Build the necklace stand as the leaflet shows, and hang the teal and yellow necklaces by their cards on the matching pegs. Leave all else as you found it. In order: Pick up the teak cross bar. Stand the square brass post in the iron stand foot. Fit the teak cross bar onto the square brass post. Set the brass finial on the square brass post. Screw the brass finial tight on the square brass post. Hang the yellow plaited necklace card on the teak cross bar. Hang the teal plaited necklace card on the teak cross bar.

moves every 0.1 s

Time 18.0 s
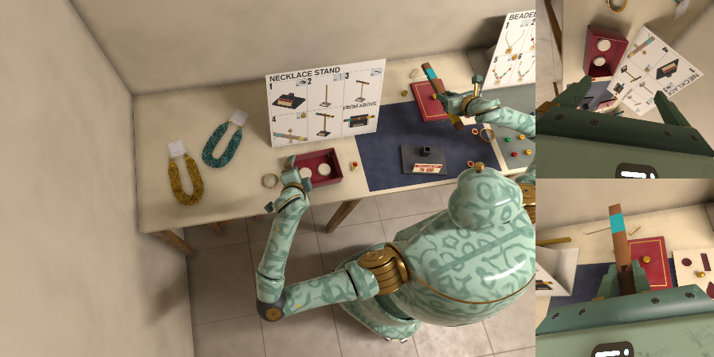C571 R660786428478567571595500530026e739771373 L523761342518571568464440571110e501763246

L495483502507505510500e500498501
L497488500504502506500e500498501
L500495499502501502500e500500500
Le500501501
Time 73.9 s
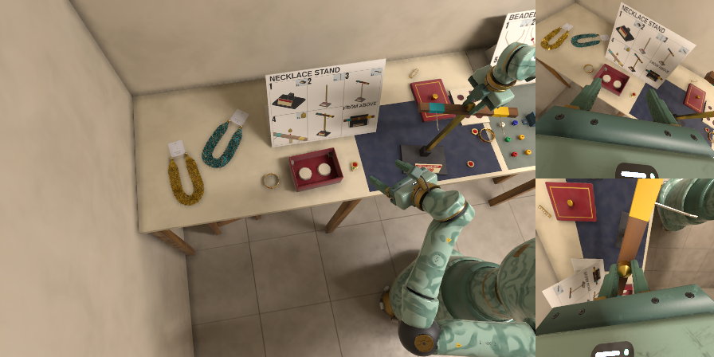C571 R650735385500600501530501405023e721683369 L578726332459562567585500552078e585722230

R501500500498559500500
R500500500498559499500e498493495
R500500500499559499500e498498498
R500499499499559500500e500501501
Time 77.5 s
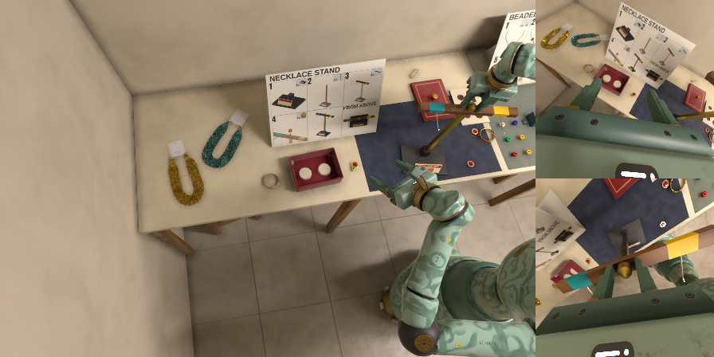C571 R651735385500600500599500489036e718703372 L578726332459562567585500552078e585722230

R500500499501441501500e498503500
R500499500501441501500e502497501
R501499500501441501500e500500500
R501499499501441501500e500501500
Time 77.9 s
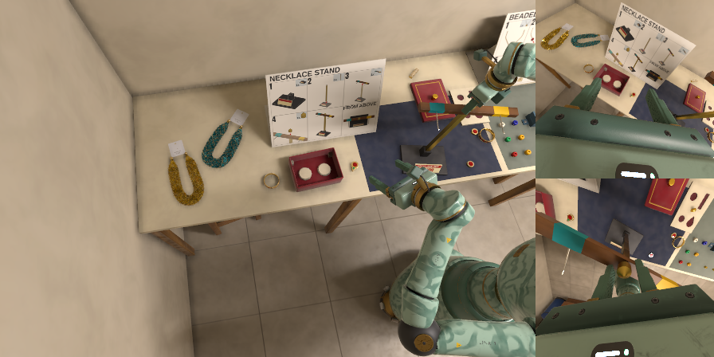C571 R650735385500600500571500570036e717704372 L578726332459562567585500552078e585722230

R501500499501442501500e500499501
R500500500501442500500e500500499
R500499500501441501500e500499500
R500499500501445501464
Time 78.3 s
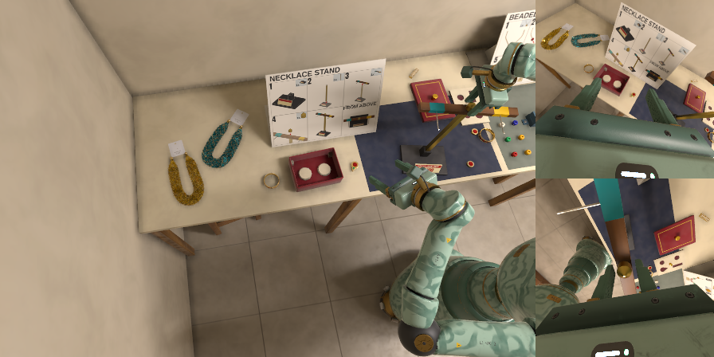C571 R650735385500600500492500600036e717704372 L578726332459562567585500552078e585722230

R501500500501465500500
R501500500500487500500
hold
R500500500500505500500
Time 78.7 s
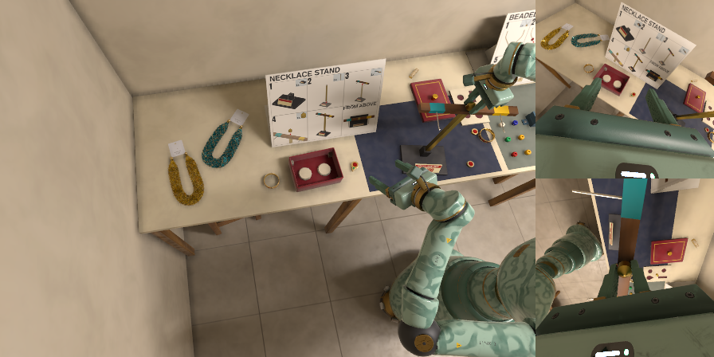C571 R651735385500600500472500596023e717706372 L578726332459562567585500552078e585722230

R500500499500525500500
R500500499499547500500
R500500499499557500500
R500500499499559499500
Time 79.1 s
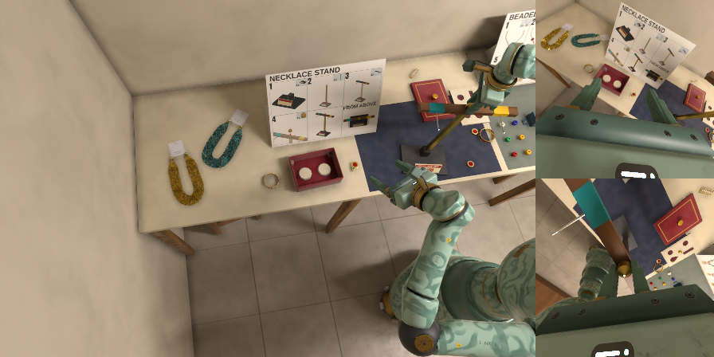C571 R650735385500600501539499592023e719701372 L578726332459562567585500552078e585722230

R500500500498559499500
R500500500499559500500
R501500499499558500500
R501500499499558500500
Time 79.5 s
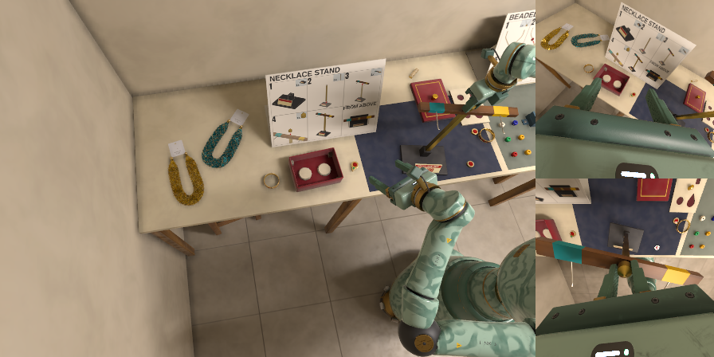C571 R651735385500600501596500528023e720695372 L578726332459562567585500552078e585722230

R500500500499559500500
R499500500499559499500
R500500499499559499500e501481495
R500499499499559500500
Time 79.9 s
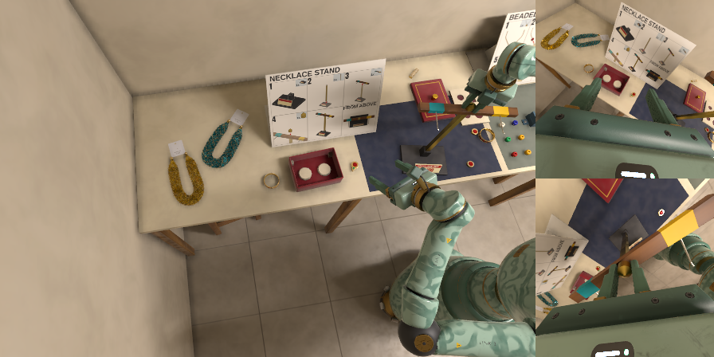C571 R650735385500600501582500443023e721688371 L578726331459562567585500552078e585722230

R500500500499559500500
R500500500499558500500
R501500499499558500500
R501500499499559499500
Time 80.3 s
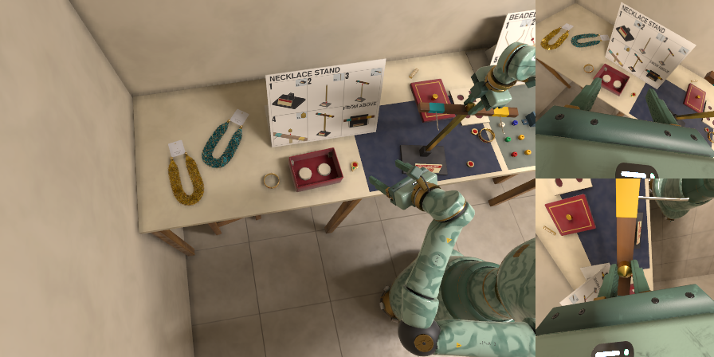C571 R651735385500600501508501400023e721681369 L578726332459562567585500552078e585722230

R500499499498559499500e498492495
R500499500498559500500e499496498
R500499500499559500500e500500500
R500499499499559500500e500502501
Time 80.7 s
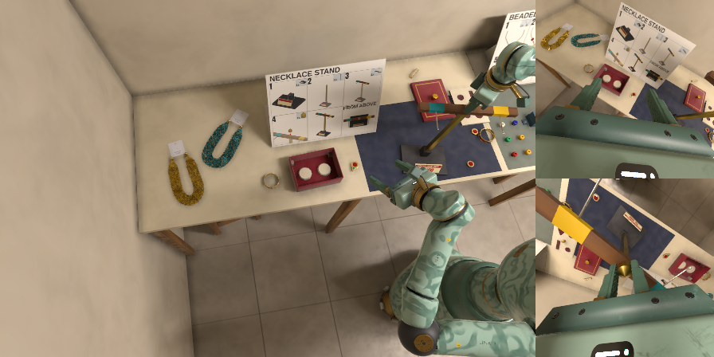C571 R650735385500600501428501431023e721679368 L578726332459562567585500552078e585722230

R500499499499559500500e500502501
R500499499498559500500
R500499499499559501500e501498500
R501499499499555500500e502503502
